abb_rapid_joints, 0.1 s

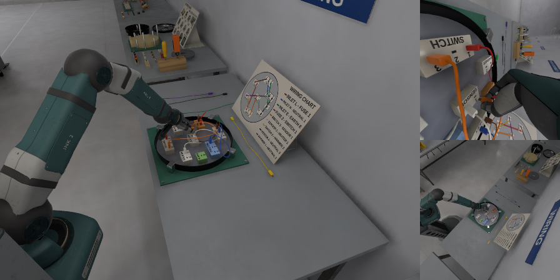R joints 25 46 98 -12 -63, 657 -301 79, 16 -66 -73, 93 36 -12, 1, tips 15 36 124, 16 58 125, 6 45 63. Torso joints 625. Base. Camera -225 -399 766, 76 1 -65, 2 -100 0
MoveAbsJ [24.8,45.9,97.5,-12.4,-63.1], vmax, fine, tool0;
g_MoveTo 0.9;
Set_thumb [15.4,35.7,123.8];
Set_index [15.9,57.7,124.6];
Set_middle [6.3,45.4,62.8];
Set_torso [625.4];
Set_base [0.0,0.0,0.0];

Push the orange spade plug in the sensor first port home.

MoveAbsJ [24.8,46.0,98.8,-15.5,-61.9], vmax, fine, tool0;
g_MoveTo 0.0;
Set_thumb [16.8,53.4,116.9];
Set_index [19.1,40.7,117.5];
Set_middle [6.3,45.0,62.8];
Set_base [-0.1,0.0,0.0];
